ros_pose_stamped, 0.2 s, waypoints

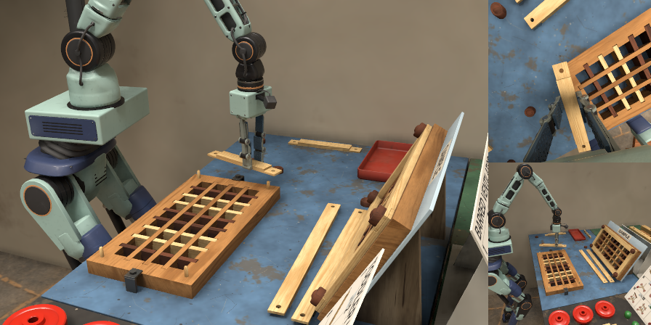R 459 8 101, 0 0 -100, -41 -91 0, 31. Base. Camera 871 -1296 658, -29 88 -38, 95 30 -3
pose: {position: {x: 0.4595, y: 0.0082, z: 0.1008}, orientation: {x: -0.978, y: 0.208, z: -0.001, w: 0.000}}
gripper: {position: 0.0313}
base: {forward: 0.0000, left: 0.0000, turn_left: 0.000}

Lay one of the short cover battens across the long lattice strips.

pose: {position: {x: 0.4427, y: -0.0094, z: 0.0974}, orientation: {x: -0.997, y: 0.076, z: 0.002, w: 0.002}}
gripper: {position: 0.0013}
